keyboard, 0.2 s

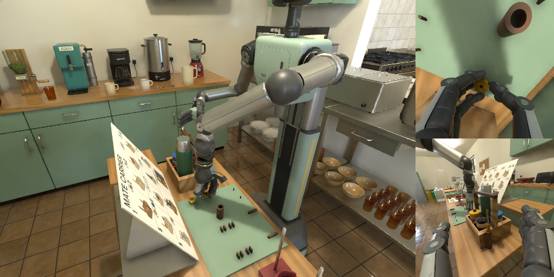R -74 494 1083, -8 3 -100, -100 1 8, 126, tips 0 -75 145, 23 74 147, 0 74 147, -23 74 147. L -11 639 691, 0 100 -1, -66 0 -75, 23, tips 0 15 143, 23 -7 144, 0 -25 148, -23 -6 143. Base. Camera 682, 0 48 88, 100 0 0

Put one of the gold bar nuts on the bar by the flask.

L> r35 x15 thumb 0 5 1 index 0 -2 0 middle 0 -3 0 ring 0 -3 1
